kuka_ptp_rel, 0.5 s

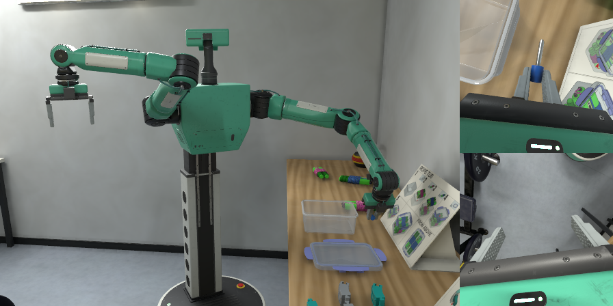R joints 114 -6 76 108 -118 -97 -107, 347 -583 514, 0 0 -100, 0 100 0, 110. L joints 77 49 -108 64 91 -91 -5, 571 506 76, -45 18 -87, 38 93 0, 19. Torso joints 762. Base. Camera 1683 -588 692, -90 38 -23, 39 92 -2

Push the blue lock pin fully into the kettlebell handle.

R: PTP_REL {A1 -0.06, A2 0.01, A3 0.05, A4 -0.11, A5 0.05, A6 -0.02, A7 0.12}
L: PTP_REL {A1 5.97, A2 14.02, A3 -0.51, A4 17.67, A5 -7.17, A6 -4.71, A7 -4.91}
L: GRIP(7.8)
